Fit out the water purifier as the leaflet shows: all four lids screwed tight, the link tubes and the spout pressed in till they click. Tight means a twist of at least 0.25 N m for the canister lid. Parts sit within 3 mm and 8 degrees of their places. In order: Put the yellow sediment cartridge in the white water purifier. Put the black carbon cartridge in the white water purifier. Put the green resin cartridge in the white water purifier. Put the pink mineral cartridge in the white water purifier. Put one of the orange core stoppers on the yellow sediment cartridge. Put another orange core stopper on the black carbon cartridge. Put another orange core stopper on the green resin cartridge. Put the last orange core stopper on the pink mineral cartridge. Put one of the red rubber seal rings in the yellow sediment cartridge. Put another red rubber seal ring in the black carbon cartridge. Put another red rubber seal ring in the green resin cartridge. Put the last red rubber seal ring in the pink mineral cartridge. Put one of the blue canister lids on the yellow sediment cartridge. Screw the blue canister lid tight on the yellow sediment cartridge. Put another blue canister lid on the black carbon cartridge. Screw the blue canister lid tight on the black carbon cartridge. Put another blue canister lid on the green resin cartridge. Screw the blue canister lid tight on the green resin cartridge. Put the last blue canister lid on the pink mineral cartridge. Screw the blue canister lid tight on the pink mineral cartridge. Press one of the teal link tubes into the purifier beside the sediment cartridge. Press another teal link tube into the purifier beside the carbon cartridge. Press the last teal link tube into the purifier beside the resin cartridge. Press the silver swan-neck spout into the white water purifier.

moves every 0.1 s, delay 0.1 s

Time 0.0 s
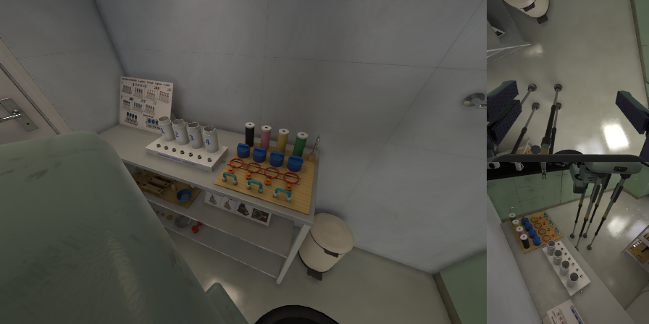C541 R614585257500600500570500428120e571557185 E546541

hold
R500497500
R500490500e500491500
R500484500e500483500
R500483500e500481499
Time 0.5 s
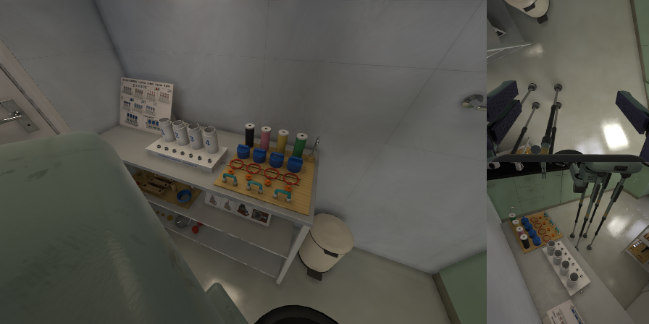C541 R614584257500600500570500428120e571558185 E546541

R500487500e500486500
R500494500e500493500
hold
hold
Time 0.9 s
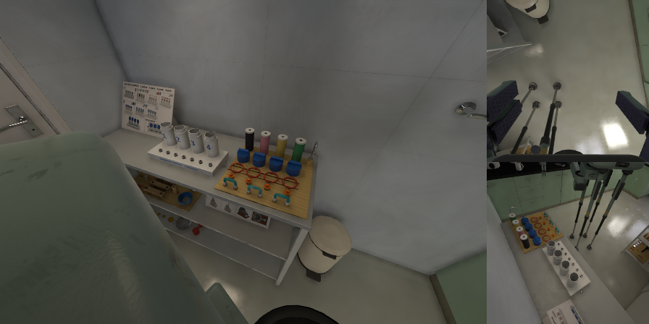C541 R614585257500600500570500428120e571557185 E546541

hold
hold
B501501501
B502506506
B504512512
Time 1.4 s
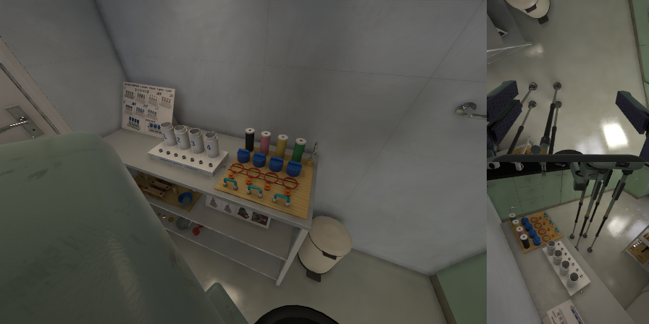C540 R614585257500600500570500428120e571557184 E546541

B506518518
B508524524
B509528528
B510533533
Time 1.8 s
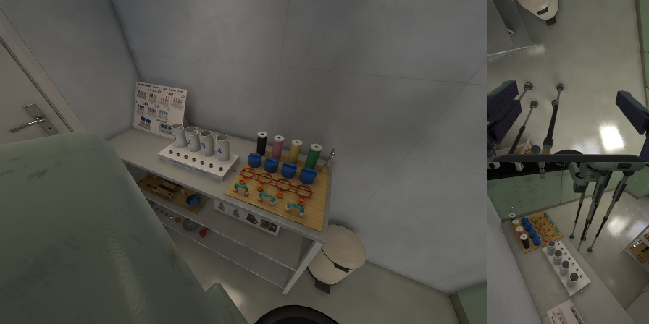C541 R614585257500600500570500428120e571557185 E546541

B511536536
B512538539
B513540541
B513541541
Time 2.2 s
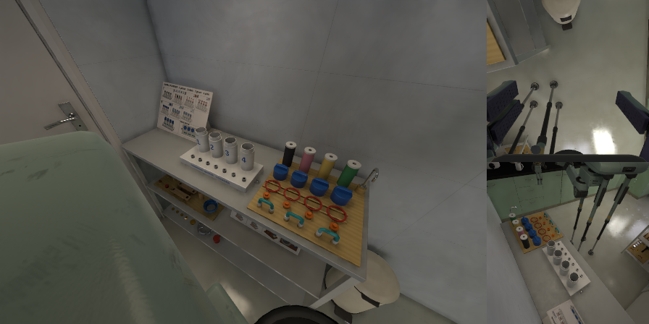C541 R614585257500600500570500428120e572557181 E546541

B513541541
B512540540
B512537537
B511533533
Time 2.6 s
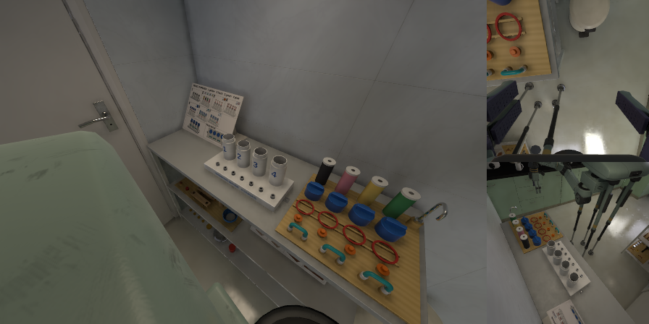C541 R614585257500600500570500428120e572557181 E546541

B510530530
B508525525
B506519520
B504513514
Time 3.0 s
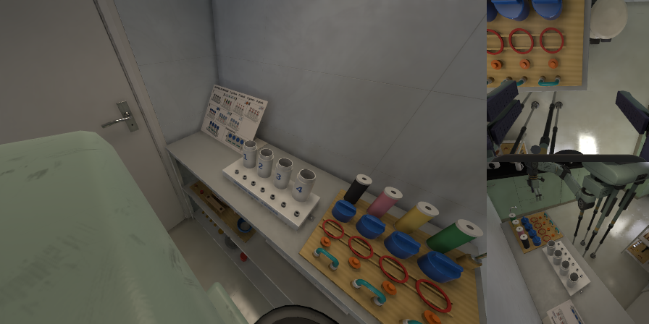C541 R614585257500600500570500428120e571557184 E546541

B502507508
hold
hold
hold
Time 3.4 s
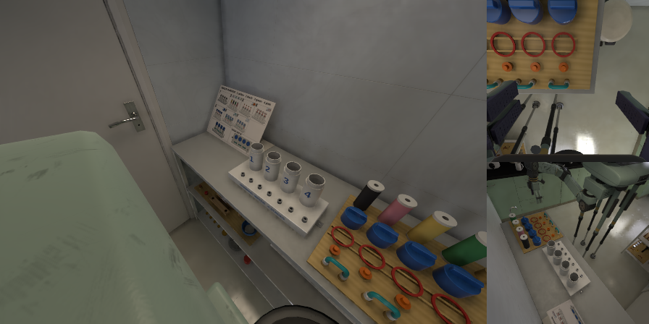C541 R614585257500600500570500428120e571557185 E546541

hold
hold
E494501
E473502
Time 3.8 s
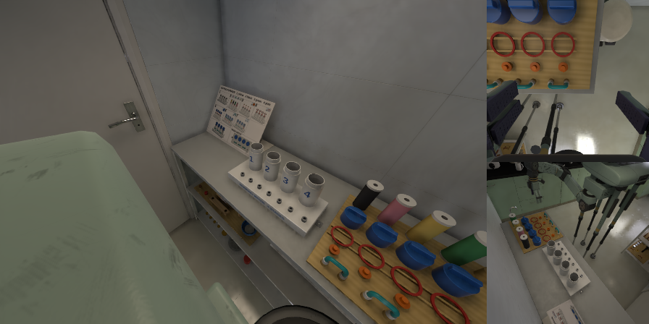C541 R614585257500600500570500429120e571557185 E546541

E441505
E407508
E382510
E370512
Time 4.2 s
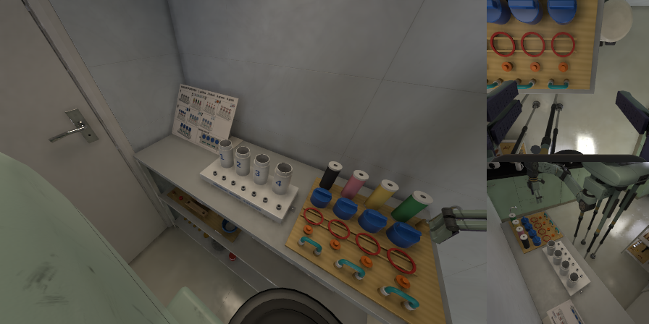C542 R606585281500600500583500444120e579557201 E534542

E374511
E394509
E427506
hold
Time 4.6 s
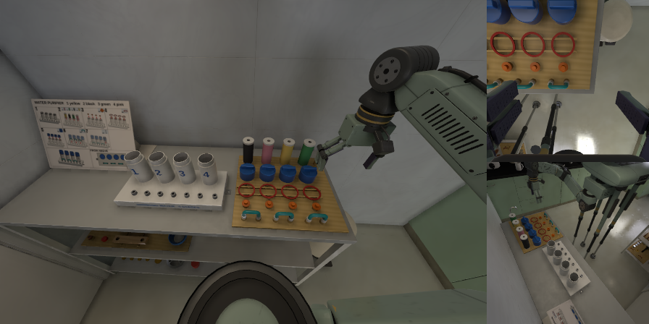C544 R559584335500600500600500500120e581556254 E500544

hold
hold
hold
hold
hold
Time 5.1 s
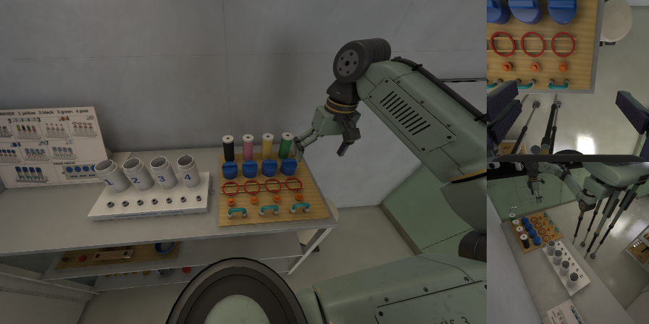C545 R550584340500600500600500509120e579556262 E495545

hold
R499492501500499500460e496487498
R498484504500498500460e493478499
R491482516500491500460e491480515
R484485530500483500460e489488533
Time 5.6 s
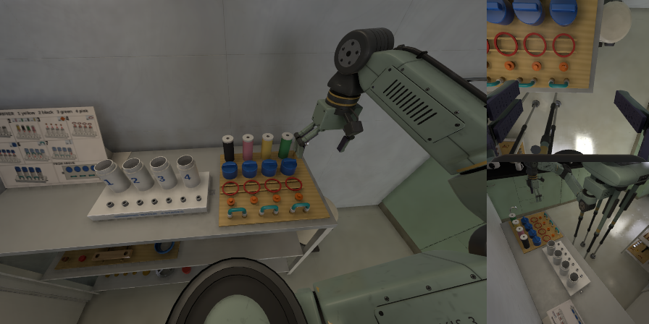C545 R549579342500600500599500512114e577551262 E495545

R479492540500476500460e488497544
R476499543500470500463e486503548
R475504544500466500500e481495543
R475506546501463500500e478494541
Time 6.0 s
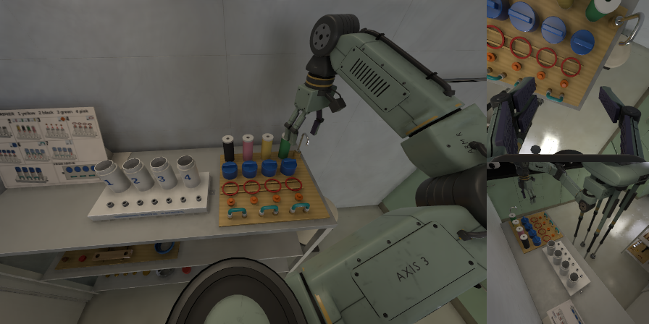C545 R539576359499600499587501550080e572548279 E495545

R475505546501462500500e477501543
R475506545501463500500e476507543
R476509545502466500500e474508541
R477512543502470499500e473509537
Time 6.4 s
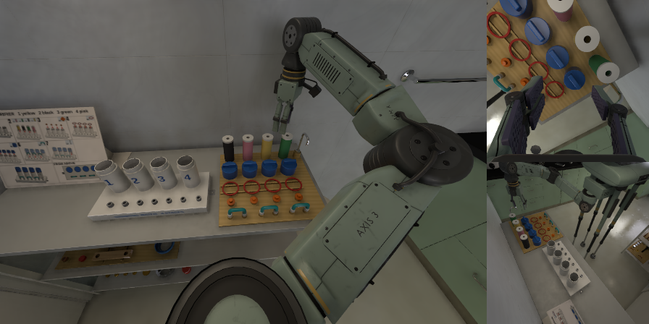C545 R528579380499600499547501588066e561548299 E495545

R482515534501478499500e478510528
R487518524501485500500e486510519
R494517513501492500500
R498513504
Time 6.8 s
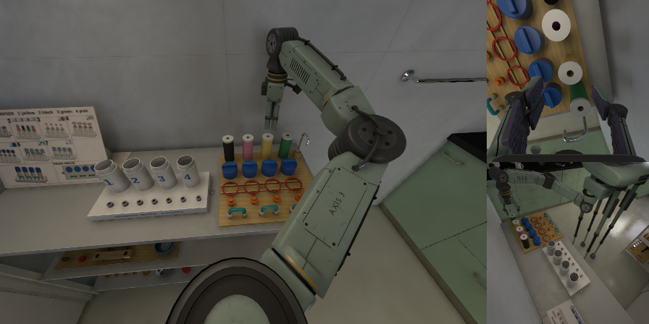C545 R521584392500600499520501598066e551552312 E495545

R500508500
hold
R501501500
hold
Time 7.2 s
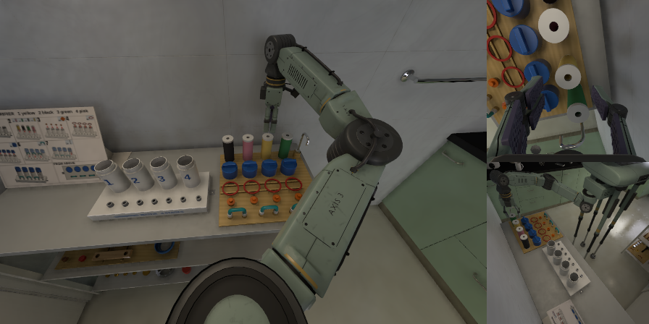C545 R521588393500600500517500598066e551554313 E495545

hold
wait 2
R499506500
R498513501
R499519501
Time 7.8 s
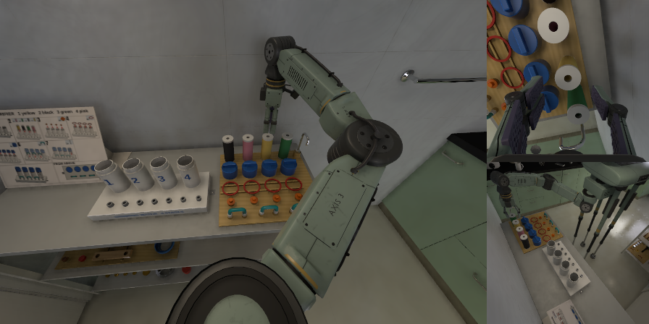C545 R521590393500600500518500598066e552554313 E495545

R499521500
R499521500e505508498
R499518500
R500513500
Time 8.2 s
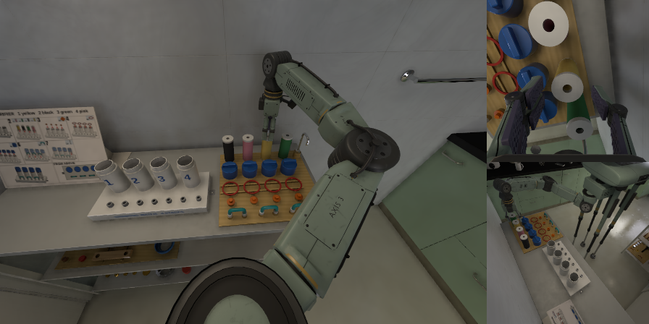C545 R520599393500600500518500598066e554559312 E495545

R500508500
hold
hold
R500500500500500500460
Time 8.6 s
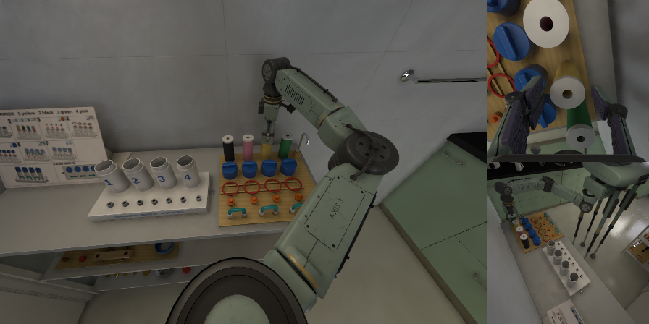C545 R520602393500600500518500598066e554561312 E495545

R500500500500500500460
R500500500500500500460
R500500500500500500460
R500500500500500500460
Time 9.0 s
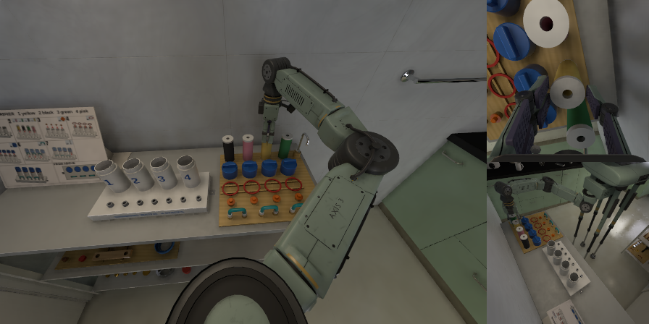C545 R520602393500600500518500598046e555561312 E495545

R500500500500500500490
R500500500500500500490
R500500500500500500490
hold
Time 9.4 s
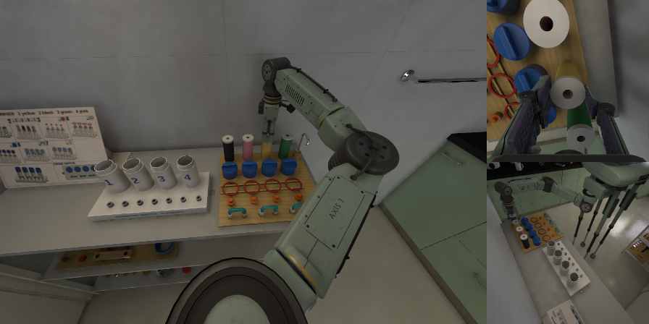C545 R520602393500600500518500598045e555561312 E495545

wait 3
R500490500
R499479500
R497464499500499500500
R494452498e487473501
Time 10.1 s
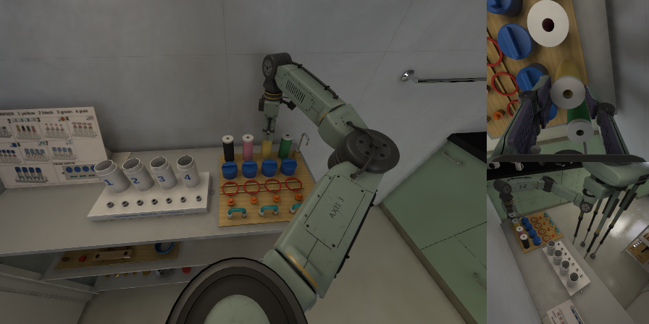C545 R520599393500600500518500598045e554559312 E495545

R491447497500498500500
R487447496
R479454493500498500500
R470460490501498500500e482477502
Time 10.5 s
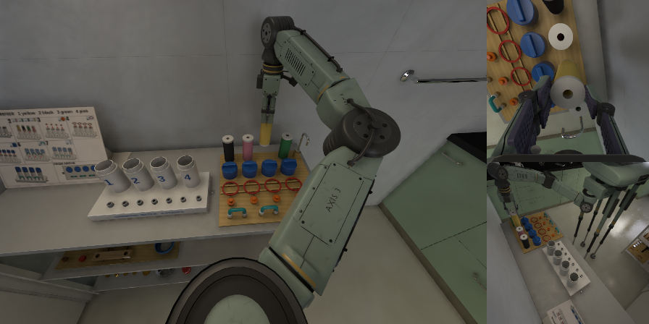C545 R516576392500600500515500599045e547548314 E495545

R460473487500498500500e484482502
R452483484500497500500e485489505
R449492484500497500500e486493506
R448495484500497500500e484494507
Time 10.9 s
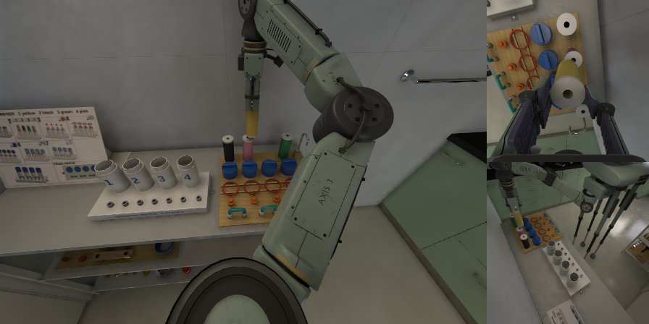C545 R499563386500600500512500599045e540540315 E495545

R448496483e482495508
R449496483500498500500e481495508
R449496483499497501500e478494509
R448496484499497501500e475494509
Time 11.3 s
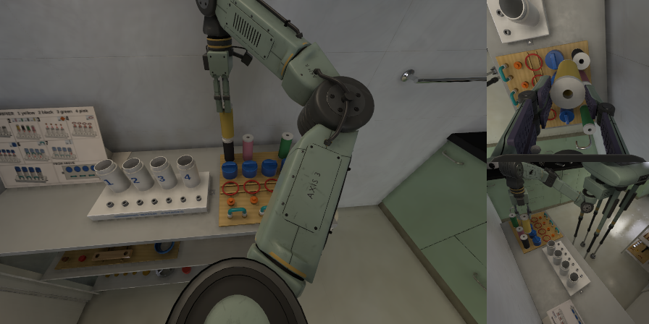C545 R476561379501600501508499600045e532538319 E495545

R449496484500497500500e473495509
R449496483500497500500e471494508
R449496483500497501500e470494507
R448496483500497501500e466495507
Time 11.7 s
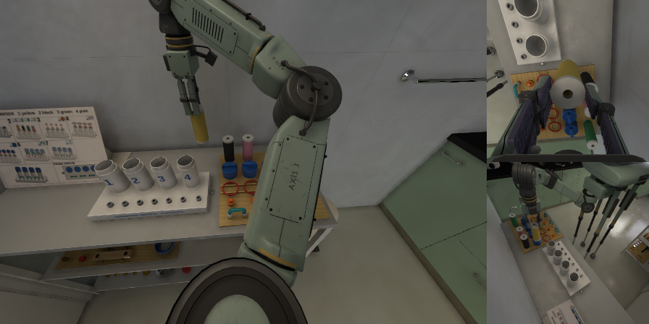C545 R454559372501600500503500600045e520535322 E495545

R448496484500497500500e464495505
R449495484500497500500e462495504
R448495483501497501500e460496503
R449496483501498501500e460498501
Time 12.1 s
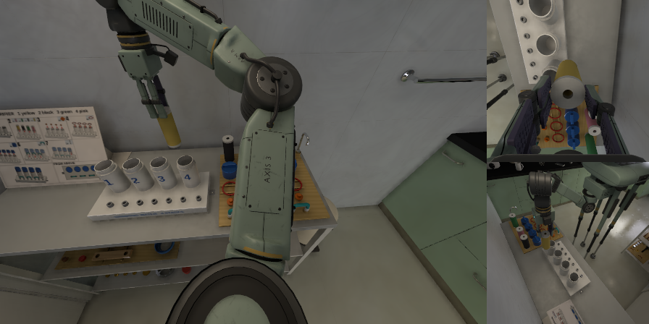C545 R433558365501600500499500600045e503532325 E495545

R449496484500498500500e457498498
R448496483500497500500e454498496
R449496483e454499493
R449496483501498501500e452500490
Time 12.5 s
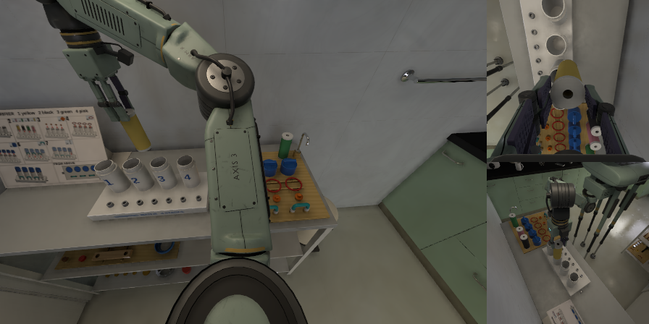C545 R408556357501600499495501600045e483532325 E495545

R451497484e452502487
R451500484500498501500e451504484
R461507488e463506488
R472513492501499500500e477507493
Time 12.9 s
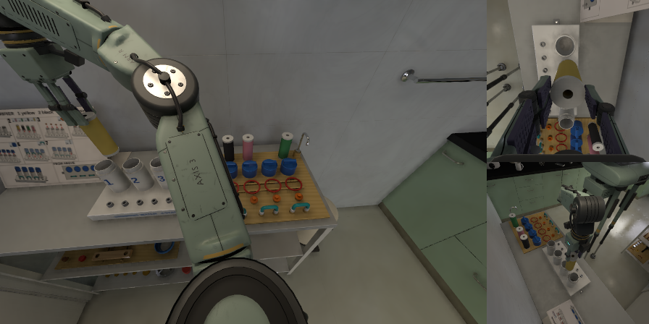C545 R385555349500600499492501600045e461532319 E495545

R485514496
R495513498
R500508500
hold
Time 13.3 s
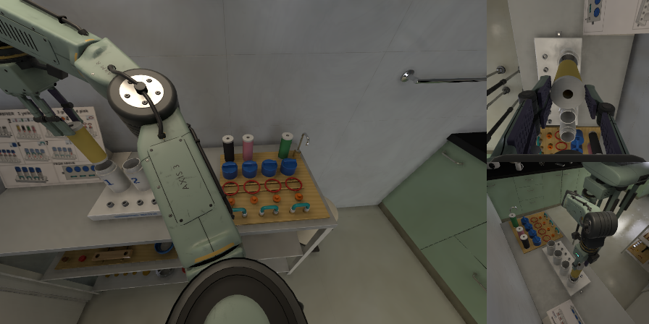C545 R377560347501600500491500600045e455535318 E495545

R500500501
hold
hold
hold
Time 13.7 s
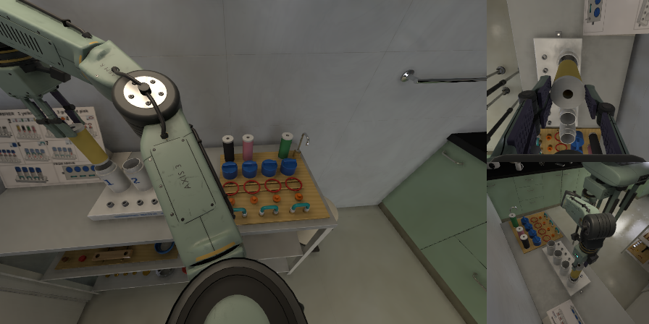C545 R377561347500600500491500600045e455536318 E495545

hold
hold
R501500500
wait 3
R498505499
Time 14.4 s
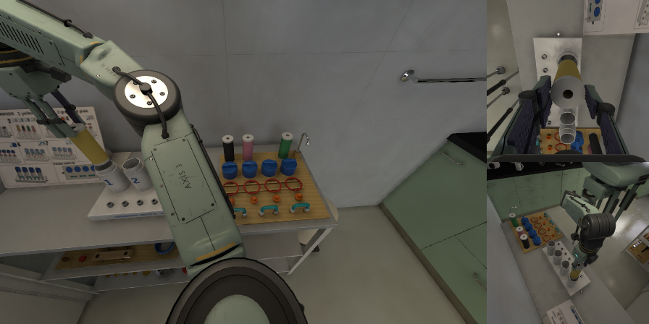C545 R378562347500600500491500600045e456536318 E495545

R496510499
R496513500
R498514500
R499517500
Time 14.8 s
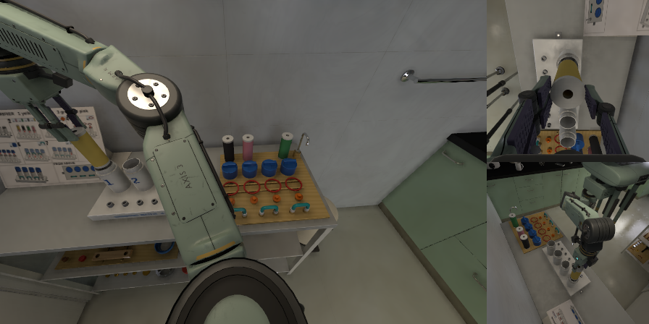C545 R376565347500600500491500600045e456537319 E495545

R500523500
R500531500e512510510
R500538500e513512511
R500539500e510514511
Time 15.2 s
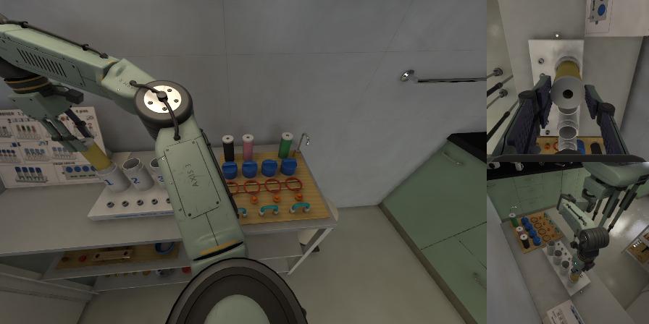C545 R376576347500600500491500600045e459541323 E495545

R500538500
R501530500
R500521500
R500514500
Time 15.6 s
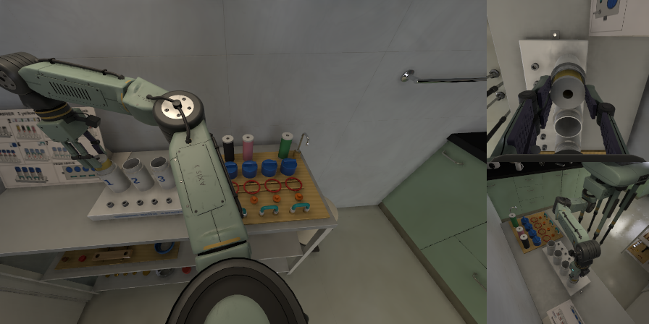C545 R376591347500600500491500600045e463548328 E495545

R500508500
hold
R500501500
hold
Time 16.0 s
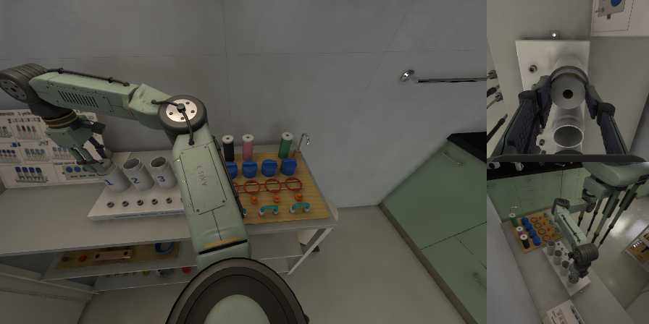C545 R376596347500600500491500600045e463550329 E495545

hold
R500502500500500500515
R500502500500500500513
hold
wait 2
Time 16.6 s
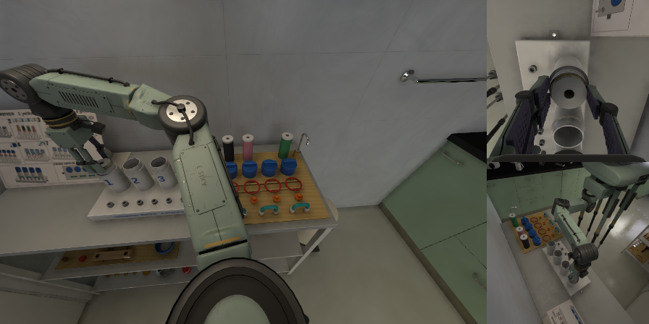C545 R376596347500600500491500600054e463550329 E495545

hold
R500494500500500500508
R500485500
R501473500
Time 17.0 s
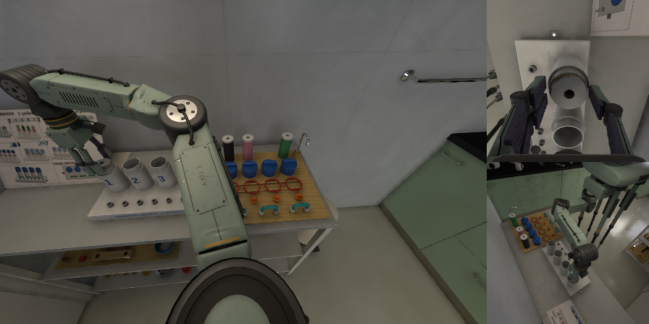C545 R376596347500600500491500600058e463550329 E495545

R501463500e495482490
R509462503e502480492
R521474509e516487499
R533488515e530493506
